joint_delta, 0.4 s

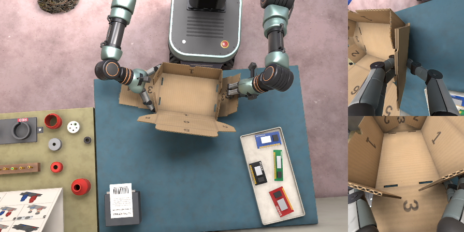R joints 29 15 58 65 -90 -2, 583 -191 879, 9 78 -61, 99 -12 0, 126, tips 0 -90 135, 12 103 129, -12 87 139. L joints 36 -9 75 18 -104 -81, 599 67 946, 5 -42 -90, 4 91 -42, 0, tips 0 7 144, 12 -6 146, -12 -7 146. Torso joints 767. Base. Camera 877 -123 2161, -15 -1 -99, -7 100 0

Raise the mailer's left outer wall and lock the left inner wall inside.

R501503497509495498500t500504503i500497502m500496501 L499499496500503499500t500472482i500522488m500525485 B500500500
